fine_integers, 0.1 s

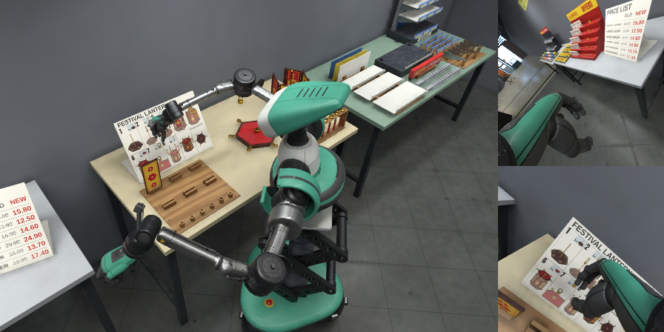R 651 -167 219, 3 -1 -100, 82 -57 3, 21, tips 15 29 125, 24 65 125, 6 65 125, -10 41 66, -21 39 59. L 499 555 326, 0 0 -100, -90 -45 0, 42, tips 15 -19 125, 24 -75 126, 7 -75 125, -10 -40 66, -21 -39 59. Base. Camera 68 1065 1323, 11 -71 -69, -98 -17 3
65091,-16664,21937,27605,14552,429,2132,1485,2860,12461,2388,6497,12528,642,6487,12535,-985,4067,6613,-2130,3912,5947,49857,55463,32638,26676,-16530,63,4166,1515,-1855,12454,2420,-7517,12560,653,-7525,12513,-1015,-4046,6604,-2147,-3859,5936,0,0,0

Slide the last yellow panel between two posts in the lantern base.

64954,-16874,22002,27617,14556,495,2154,1473,2843,12465,2388,6500,12503,646,6521,12510,-991,4086,6614,-2157,3962,5906,49705,55247,32826,26710,-16549,54,4173,1528,-1862,12456,2417,-7521,12557,650,-7566,12529,-1022,-4019,6557,-2117,-3861,5935,1597,1925,564
